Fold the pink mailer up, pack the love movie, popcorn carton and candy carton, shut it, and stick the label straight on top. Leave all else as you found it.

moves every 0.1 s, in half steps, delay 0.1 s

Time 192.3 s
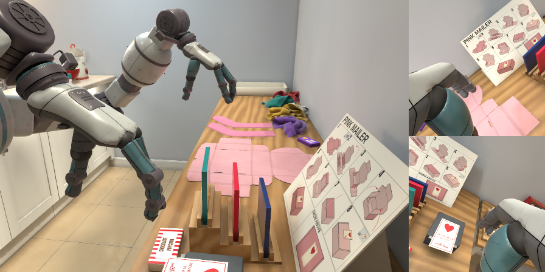C519 R467555352501600500595499468119t521486652i530630654m506630655e410509250 L502547492501600500405501532119t521514652i530370654m506370654e404570538

hold
R500496500e504506502 L500496500
R500486500e510520500 L500486500e502490499
R498474501e514524502 L498474501e502480499
R500464500e514516505 L498464501e500468500
R498454501e512508506 L499454498e498456501
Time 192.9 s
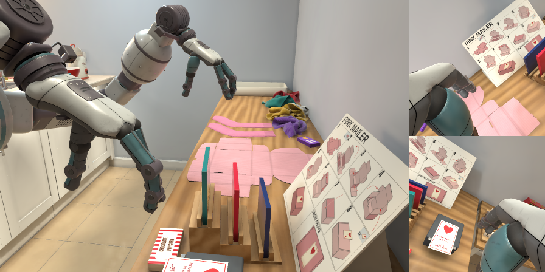C519 R467550352501600500595499468119t521486652i530630654m506630655e412512250 L502542492501600500405501532119t521514652i530370654m506370654e404566538

R498444501499500498500e510498507 L499444498e500444503
R500450500e508490507 L500448500499500498500e498450501
R500454500e505486506 L500452500e497454502
R501460502e502484506 L501460502e498458501
R500462500e502484506 L500462500e498460501
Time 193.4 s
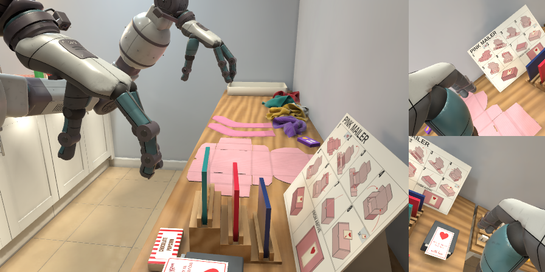C519 R467538352501600499595499468119t521486652i530630654m506630655e414510252 L502529492501600500405501532119t521514652i530370654m506370654e404553539

R500462500e501482504 L500462500e498462501
R500464500e501482504 L500464500e498464501
R500468500e501484504 L500468500e497468500
R500460500e501480504 L500460500e497460500
R500454500e499474506 L500452500e498452501
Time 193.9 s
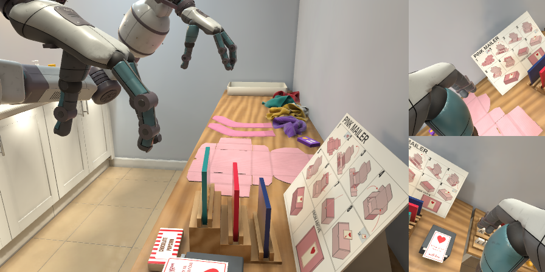C519 R467528352501600499595499468119t521486652i530630654m506630655e414505254 L502520492501600499405501532119t521514652i530370654m506370654e404543539

R500456500e499476506 L500456500e498454501
R500460500e499478506 L500460500e497458500
R500456500e498476507 L500456500e496454501
R500452500e499474508 L500452500e496450501
R500454500e497476510 L500454500e496450501
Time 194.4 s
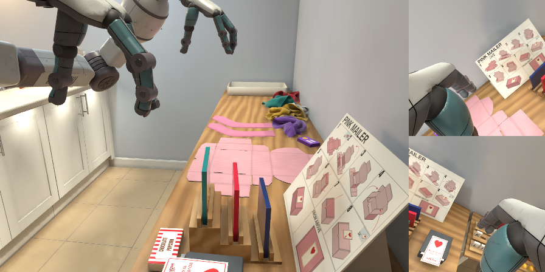C519 R467516352501600499595499468119t521486652i530630654m506630655e414499255 L502508492501600499405501532119t521514652i530370654m506370654e403530539

R500456500e497480510 L500456500e494452502
R500464500e497486510 L500462500e494456502
R501474502e497496510 L502472499e494464499
R503488500e497508510 L502486499e496478498
R503498500e500518510 L503498500501500502500e499492498
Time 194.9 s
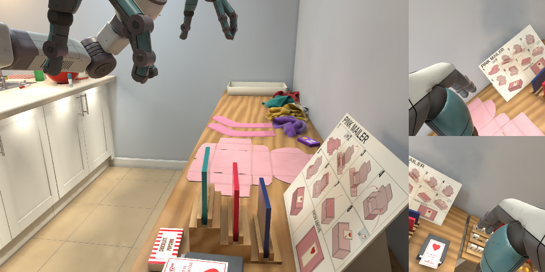C519 R467507352501600499595499468119t521486652i530630654m506630655e413496258 L502499492501600499405501532119t521514652i530370654m506370654e402520539

R502506499501500502500e503520508 L502506499
hold
hold
hold
hold
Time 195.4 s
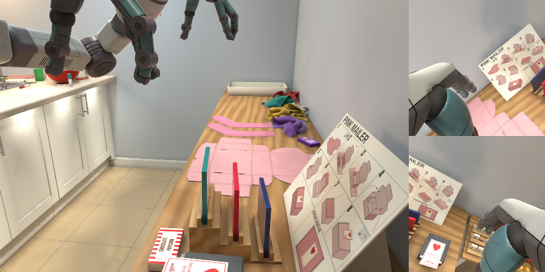C519 R468508352501600500595500468119t521486652i530630654m506630655e413499259 L502500492500600500405500532119t521514652i530370654m506370654e402520539

B500501500
B499503500
B498506501
B497508502
R498498504 B497510502
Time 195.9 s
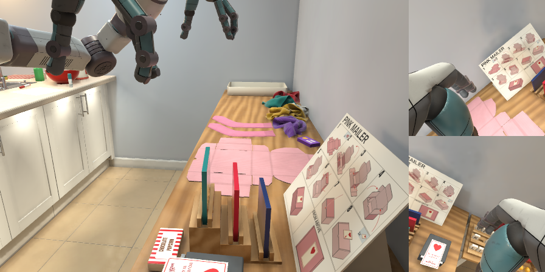C519 R468508354501600500595500468119t521486652i530630654m506630655e414499261 L502500494500600500405500532119t521514652i530370654m506370654e401519541

B496513502
B496515502
B495517502
B495519503
B494521503
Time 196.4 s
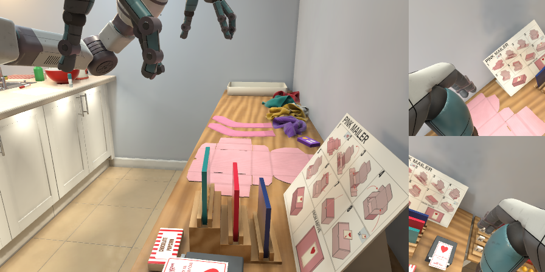C519 R468508364501600500595499469119t521486652i530630654m506630655e415499270 L502500504500600500405500531119t521514652i530370654m506370654e401520550

B493523504
B492525504
B492527504
B492529504
B491530504
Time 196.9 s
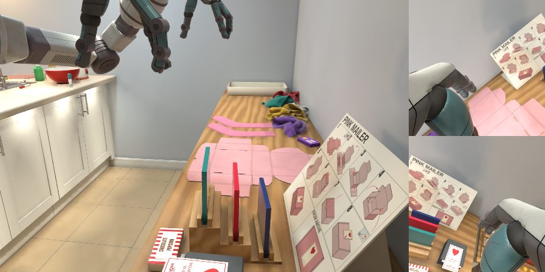C519 R469508380501600500595499470119t521486652i530630654m506630655e417499285 L500500520500600500405500530119t521514652i530370654m506370654e399519565

B490532505
B490533505
B490535506
B489536506
B489537506
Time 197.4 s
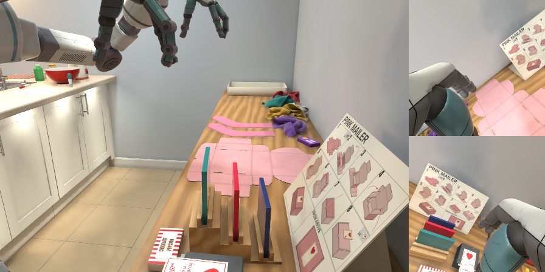C519 R469508401501600500596499472119t521486652i530630654m506630655e420499305 L498500541500600500404500528119t521514652i530370654m506370654e396519585

B489538505
B488540506
B488541506
B487541506
B487541506
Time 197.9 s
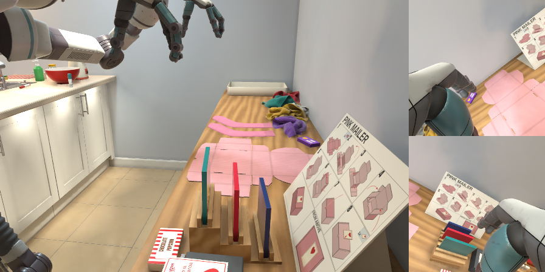C519 R470508425501600500597499474119t521486652i530630654m506630655e422499328 L496500567500600500403500526119t521514652i530370654m506370654e392519607

B487542507
B488542507
B488543506
B487543506
B487543506
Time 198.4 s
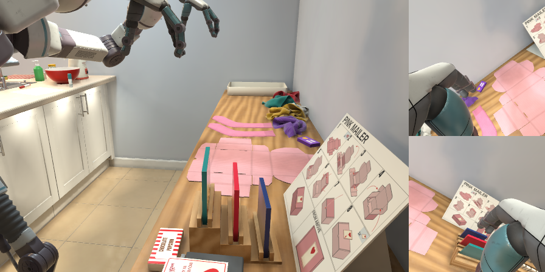C519 R469508451501600500597499476119t521486652i530630654m506630655e424499353 L492500593500600500403500524119t521514652i530370654m506370654e388520632

B487543507
B487543507
L500500500 B487542507
B488541506
B488541506
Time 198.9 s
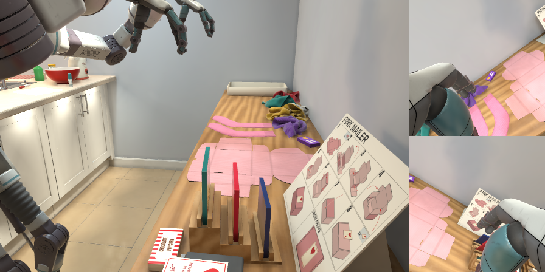C519 R468508478501600500598499478119t521486652i530630654m506630655e425499379 L487500620500600500402500521119t521514652i530370654m506370654e382520656

B488540506
B488539506
B488538506
B489538506
B489537505
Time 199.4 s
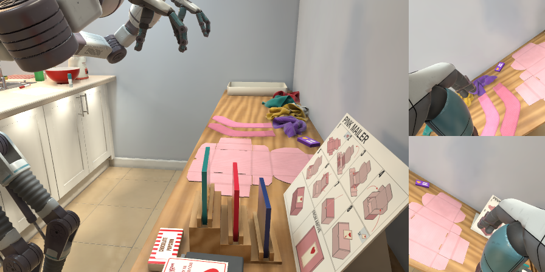C519 R467508502501600500598499480119t521486652i530630654m506630655e426499402 L483500645500600500402500519119t521514652i530370654m506370654e377520678

B490535505
B490533505
B491532505
B491530505
B491529504
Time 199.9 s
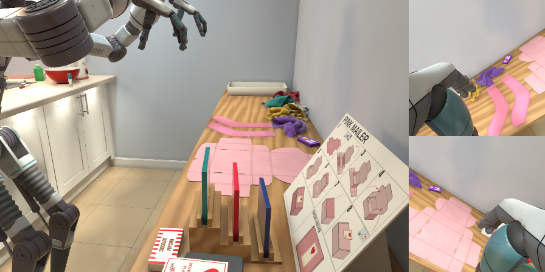C519 R465508522501600500598499482119t521486652i530630654m506630655e426499421 L479500665500600500402500518119t521514652i530370654m506370654e372520697

B492527504
B492525504
B493523504
B494521503
B495519503
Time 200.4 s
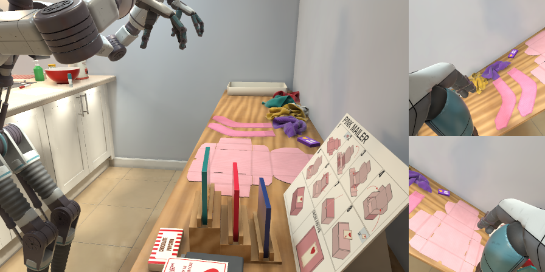C519 R464508537501600500599499484119t521486652i530630654m506630655e426499436 L475500681500600500401500516119t521514652i530370654m506370654e369520711

B495517503
B495515502
B496512502
B497510501
B498508501
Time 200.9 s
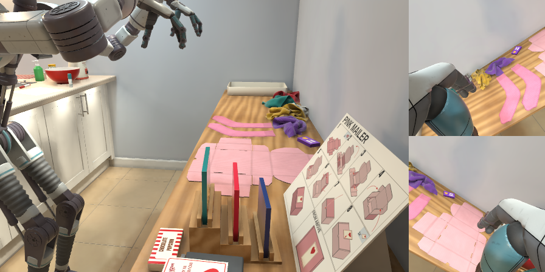C519 R463508546501600500599499484119t521486652i530630654m506630655e426499445 L473500690500600500401500515119t521514652i530370654m506370654e366520719

B498506501
hold
B500501500
hold
hold
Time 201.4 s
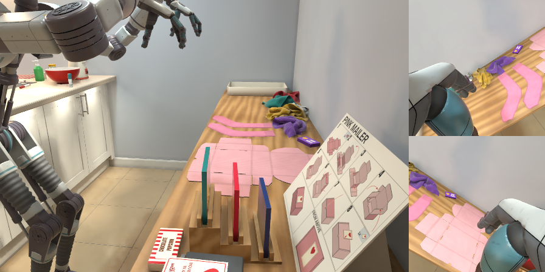C519 R463508548501600500599499484119t521486652i530630654m506630655e426498446 L473500691500600500401500515119t521514652i530370654m506370654e366520721

hold
hold
hold
hold
hold
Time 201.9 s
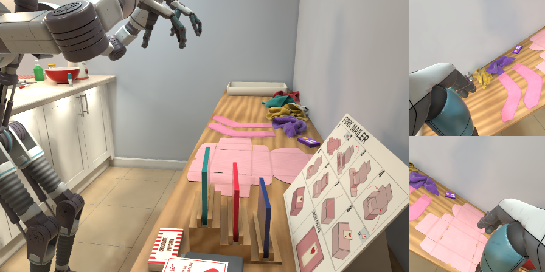C519 R463508548501600500599499484119t521486652i530630654m506630655e426499446 L473500691500600500401500515119t521514652i530370654m506370654e366520721

hold
hold
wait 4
R517520477498500501500t500502501i500498501m500498500e483482470 L518522464t500498501i500502501m500502500
R533540455t500505501i500494501m500494500e464468439 L534542429503500500500t500495501i500506501m500506500
R543548440500500503500t500508501i500492501m500491500e455460431 L541550411504500502500t500492501i500508501m500509500
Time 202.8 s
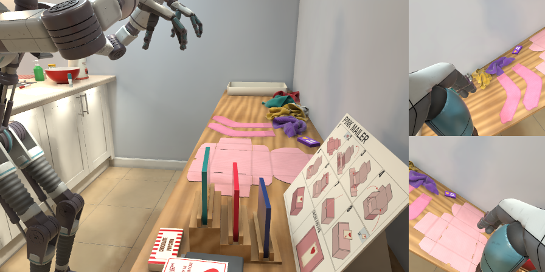C519 R466512544500600499599500485118t521489653i530626655m506628654e422495441 L476504685500600501401500515118t522511653i530374655m506372654e366517721

R538544441500500503500t500510501i500491500m500490500e457464437 L539542415t500490501i500509500m500510500
R531534454t500510500i500491500m500490500e467474457 L530534434502500499500t500490500i500509500m500511500e492422509
R518524471498500501500t500511500i500490500m500489500 L519526458t500489500i500510500m500511500e500458503
R512516483t500510500i500490500m500489500 L515516474499500498500t500490500i500510500m500511500e522512493
R514514485t500511500i500490500m500489500 L516516475t500489500i500510500m500510500
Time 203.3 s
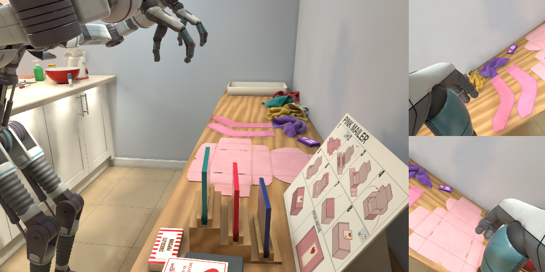C519 R472520534498600498599501485084t522505653i530610655m506610654e416491431 L483512670499600503401499515084t522495653i530390655m506390654e366504722

R515518484t500511500i500490500m500489500 L518518474t500489500i500510500m500510500
R516514481t500501500i500499500m500499500 L514514472t500499500i500501500m500501500
R511514482500500500500t500510499i500493499m500496499 L511516472501500502500t500490500i500507500m500504500
R519522473498500501500t500501500i500498500m500497500 L517524457503500500500t499500500i500502500
R531536459497500502500t500503500i500496500m500496500 L530540434504500502500t500497500i500504500m500504500
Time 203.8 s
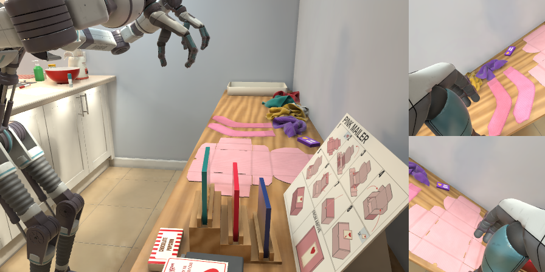C519 R476524529498600497599502485062t522517653i530599654m506601654e414494428 L487517663499600503401498515063t521483654i530401655m506399654e376515718

R543550445t500507500i500495500m500497500 L543552415t500494499i500505499m500503499
R547554439498500501500t501516498i500489499m500495499e474522469 L549554405504500502500t501484498i500511499m500505499
R544552436497500502500t500502500i500499500m500499500 L544554406t500499500i500501500m500501500
R540548440t499493500i500505500m500501500 L540552407504498502500t500506501i500495501m500499501
R539548443498500501500t499490501e480538480 L538552411
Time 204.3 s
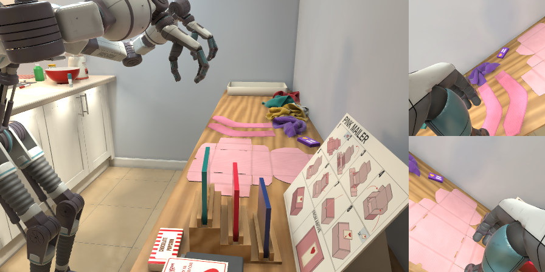C519 R488537514495600495599504485054t521522653i530596654m506597654e408500421 L498530640497600506401496514055t522479653i530404655m506402654e397531704

R542550443498500501500e482538483 L542554410503500500500t500504500i500497500
R544552442497500502500 L544554412504500499500
R544550442497500502500 L544554409504500502500
R542550443 L541552409504500502500
R541550441498500501500 L541554409
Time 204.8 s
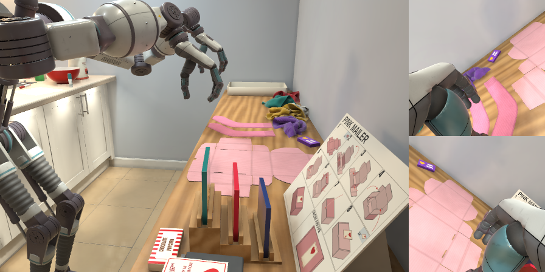C519 R499550499492599492599507485061t521517653i530599654m506598654e404507418 L509544617495599509401493514061t521482653i530401655m506402655e413541687

R541550441498500501500 L542554410503500500500
R543550440497500502500 L542554410503500500500
R544552442e495512496 L542554410504500499500
R545556446497500500500 L542554410
R545558456497500500500 L543556415503500500500
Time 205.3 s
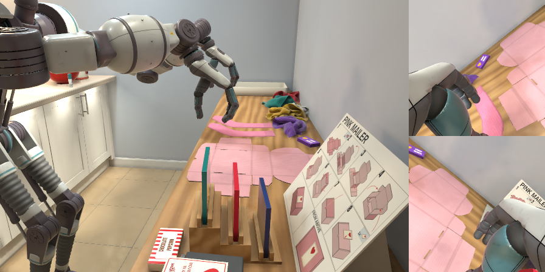C519 R510563484490599490598509485061t521517653i530599654m506598654e403512417 L520558594493599512401492513061t521483653i530401655m506402655e426548668

R545564466 L546560418e531516429
R546570478 L549572435502500499500e524516439
R545574486 L554584459502500499500
R545576493 L557594482
R546574495e520530530 L560596493
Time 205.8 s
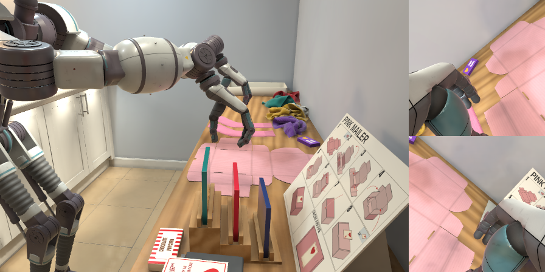C519 R521581478489599490598510485061t521517653i530599654m506598654e406520422 L534576580492599514401490513061t521483653i530401655m506402655e432553652

R545574493e523528533 L559596498
R545574493e522530536 L558598497
R534558495 L543574497
R516528498 L521538501
hold
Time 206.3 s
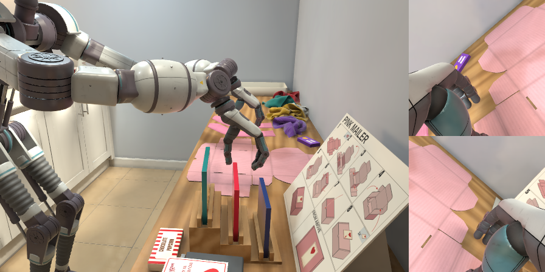C519 R531597476489599490598509485061t521517653i530599654m506598654e411526429 L546596578492599513401490513061t521483653i530401655m506402655e433557643

L498496504
R498498501
hold
hold
L503502500
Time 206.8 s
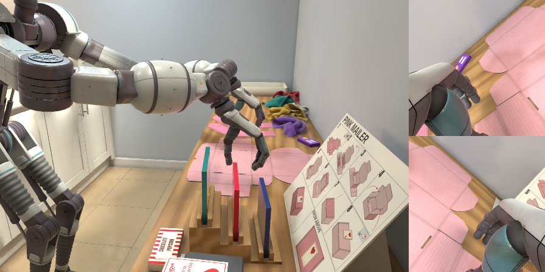C519 R531596476490599490598509485061t521517653i530599654m506598654e410526429 L546596579493599513401491513061t521483653i530401655m506402655e433557644

hold
L500500500
hold
hold
hold
Re496524505
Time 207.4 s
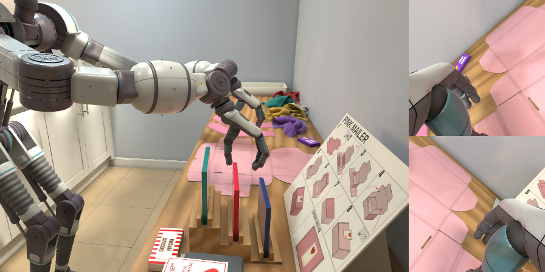C519 R531596477490599490598509485061t521517653i530599654m506598654e411526429 L546596579493599513401491513061t521483653i530401655m506402655e433557644

Re492548509
Re488562514
Re490562517
R501500502e490558520
Re491558524
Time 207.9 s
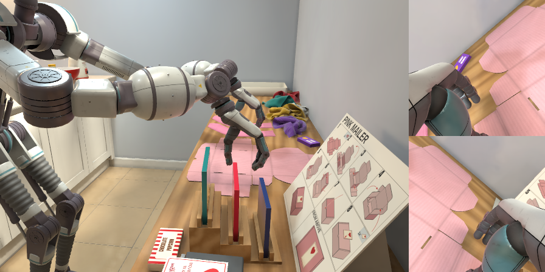C519 R531596476490599490598509485061t521517653i530599654m506598654e408540432 L546596579493599513401491513061t521483653i530401655m506402655e433557644

R501500502e491558527
Re492558529
Re493558533
R500500500e492554536
Re494546535
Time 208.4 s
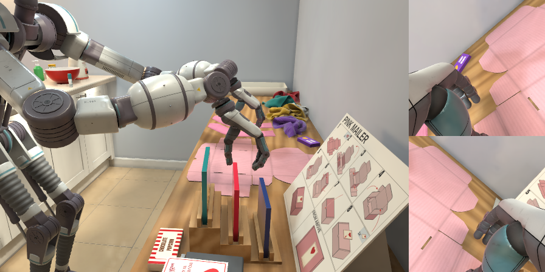C519 R531596477490599490598509485061t521517653i530599654m506598654e406554440 L546596579493599513401491513061t521483653i530401655m506402655e433557644

hold
R500502500
hold
hold
hold
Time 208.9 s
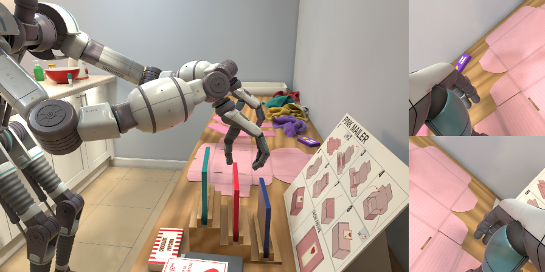C519 R531596477490599490598509485061t521517653i530599654m506598654e405557443 L546596579493599513401491513061t521483653i530401655m506402655e433557644

R501524494 L503524500
R502548489 L507548500
R503564488 L507564500
R506554488 L509556498
R502542493 L504542499
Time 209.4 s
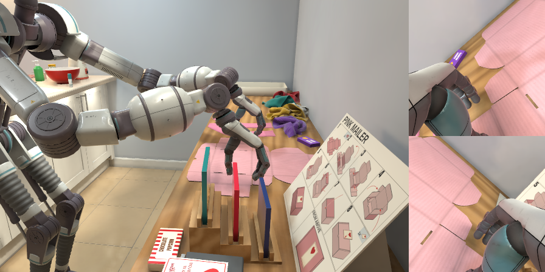C519 R532606474489599490598509485061t521517653i530599654m506598654e404561444 L547607579493599513401491513061t521483653i530401655m506402655e432561641

R499530498 L500528500
R498520501 L498520501
R500518500 L500520500
L499514498500502500500
hold
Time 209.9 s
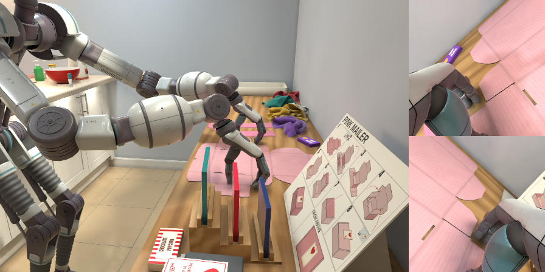C519 R531612474490599490598508485061t521517653i529598654m506598654e403563445 L548611579494599513401492513061t521483653i529402655m506402655e431562640

R500506500 L500508500
Li501500500
R498506501i501501501 L499508498
R491506504 L489506498e497498510
R480504507 L480504497
R474504512 L473504498
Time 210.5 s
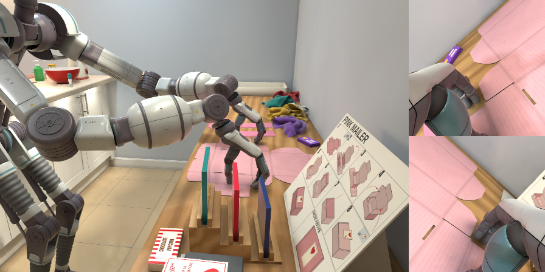C519 R530611474491599490598508484062t521517653i530601655m506598654e401563444 L546611578494599513401493514061t521483653i530400654m506402655e430562642

R471504512500500503500i501498500 L473502498
R468504511500502503500i500497500 L472502499i501502500
R464502509 L470502500
R456502508i500497500 L462502503
R450502507i500497500 L456502505501502502500i500502500
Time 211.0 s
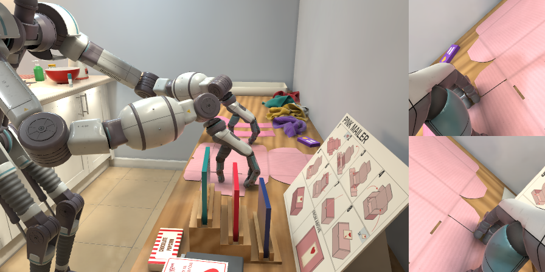C519 R523611477491599489598508483062t521517653i530600655m506598654e396567440 L539611578494599513401492514061t521483653i530401654m506401655e426565647

R446502508 L452502506
R446502508500502503500e468508474 L450502507
R448502507i500498500 L452502506500502503500
R448502507500502503500i500498499 L453502508
R448502507501502502500 L453500508500502503500e478502534
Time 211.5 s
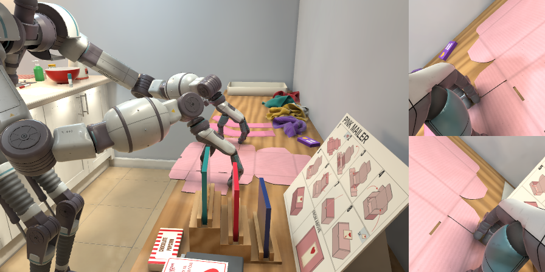C519 R509611479490599489598508482061t521517653i530598655m506598654e387570434 L527611580494599513401492515061t521483653i530402654m506401655e419568655

R448502507501502502500 L453502508501504502500
R449500509501502502500i501500500 L455502507i500501501
R452500509i500501501 L456502505
R459500506500502503500i500502501 L462502506500502503500
R466502505500502503500i500501500 L468502504
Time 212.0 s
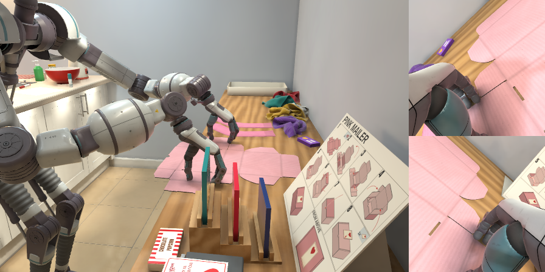C519 R496611481490599490598508481061t521517653i530598655m506598654e379572429 L516611581494599514402492517061t521483653i530401655m506401655e414569663

R471502505 L475502504i499502499
R474502502 L477502503500502500500
R481498502500502500500 L486496501
R487490502 L494488502
R494474502e507488492 L500468500i500499500
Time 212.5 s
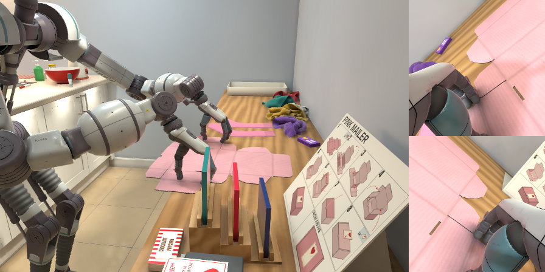C519 R490611482490599490597508479061t521517653i530599655m506598654e375573427 L510611582495599513402492519060t521483653i529403654m506401655e411570666

R498454501e514480489 L500450500
R499424498e523472490 L500424500
R497408500e524470492 L498414501
R499430498 L498438501
L497478500
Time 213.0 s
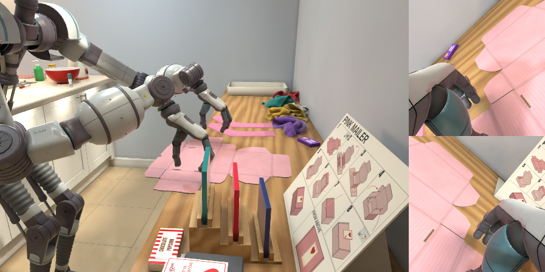C519 R489595482490599490597508479061t521517653i530599655m506598654e380567425 L510594582495599513402493519061t521483653i529402654m506401655e415564667

R500502500500500503500
R503502500
hold
hold
L498498501
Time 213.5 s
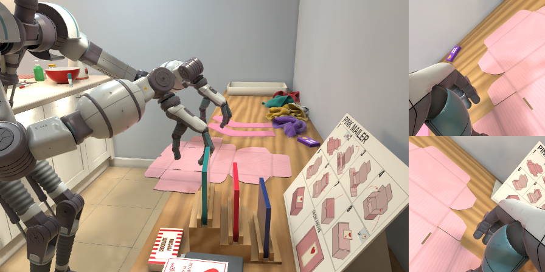C519 R489594482489599490597509479061t521517653i530599655m506598654e380567425 L509594582494599514402492519061t521483653i529402654m506401655e415564666

L497498500
hold
hold
hold
Ri499502500
Rt500493501i498509502m500488496
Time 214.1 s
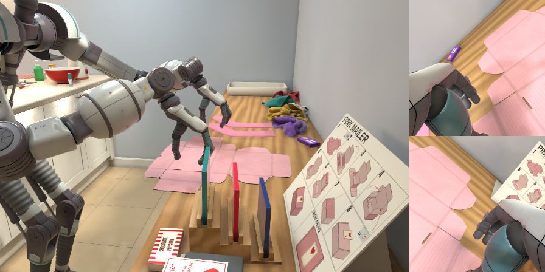C519 R489594482489599490597509479061t521517653i530599655m506598654e380567425 L509594582494599514402492519061t521483653i529402654m506401655e415564667

Rt500482501i495516501m501466475
Rt501479500i493524499m502459452
Rt501479498i494521497m502475454
Rt500486497m501491471
Rm501499487
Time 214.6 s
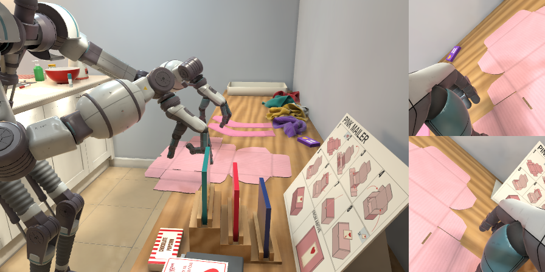C519 R489594482489599490597509479083t522489653i522628653m508555600e380567425 L509594582494599514402492519061t521483653i529402654m506401655e415564667

Rm500499493
Rt500499500
hold
Rm500500499
hold
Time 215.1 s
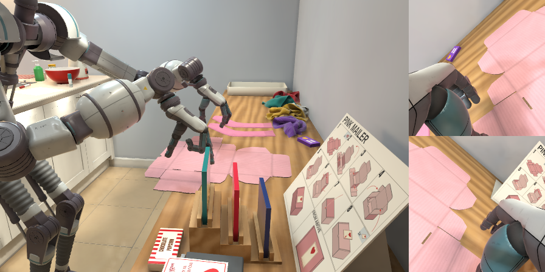C519 R489594482489599490597509479085t521486652i522629653m508555593e380567425 L509594582494599514402492519061t521483653i529402654m506401655e415564667

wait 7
R520496503502500503500t500503501i500491502 L486500488502514496500t500503500i501497500m500497500
R541490504504500505500t500506502i500487502 L473500475502530493500t500507500i501493500m500494500
R553486507504500505500t500509501i500486501 L466502468503538490500t500510500i500490500m500491500e487494525
R553488507505500504500t500510501i500489500 L467502470502538489500t500508500i500492500m500492500
R552490506505500504500t500510500i500490500 L464502469502538489500
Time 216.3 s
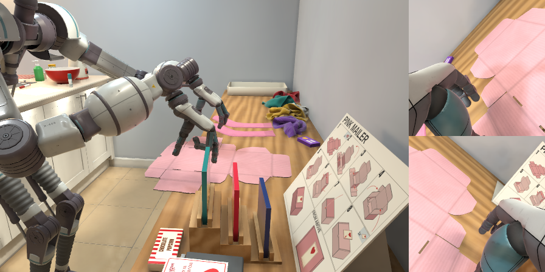C519 R497592483486599492597512479069t522495654i522614655m508554593e388566430 L504594577503599516407496538077t521490653i530393655m506394655e413563671

R550488507505500504500t500510499i500490497 L463500468503538490500
R552486506504502505500t500510499i500490491 L464500469503538490500
R552488506504502505500t500509500i500495494 L465500471500538490500
R552488506505500504500t500508496i501496492 L465502471500536490500
R550490507505500504500t501510489i501497494 L467502473501536492500
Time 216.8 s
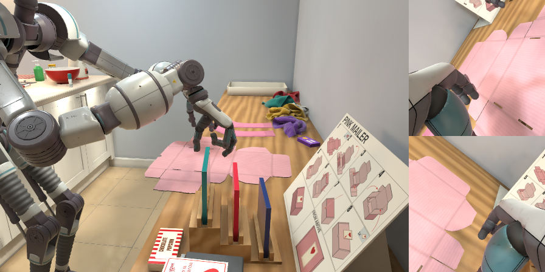C519 R510589485481598497596518479047t522510653i522600647m508554593e399562438 L496593569518597515425504566082t521493653i530391655m506391655e409562676

R552488506505500504500t502508494i500498500e541474527 L467500470503538490500
R549488505504500505500t500508503i501491497m500500497 L467502470503538490500
R551488504502500503500t500499500i500499498m501500500 L465502471501538492500
R550488507504502502500t500501494i500502500m500500501 L467502473501538492500
R550488507505502504500t499506495i500498501m500500499 L468500471500538490500
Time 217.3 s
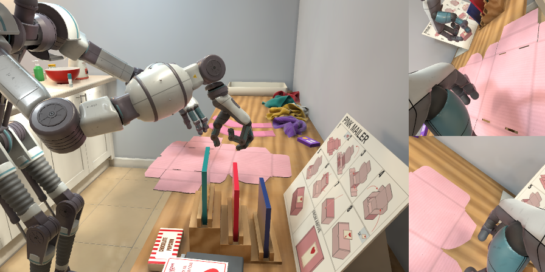C519 R523586487476597501595523480034t523520648i523593642m509554592e409555447 L488594561531595509452507587082t521493653i530391655m506391655e408560679

R550488507505500504500t500513496i502488498m500499496 L467502470502536489500
R551490504504500505500t500512498i502488496 L467500470502536489500
R551490504502500503500t500493498i499507499m500500502 L467500473503538490500e506480511
R546492505502500503500t500489498 L467500473501538492500e509478508
R538500504t500490498 L468502474501538492500
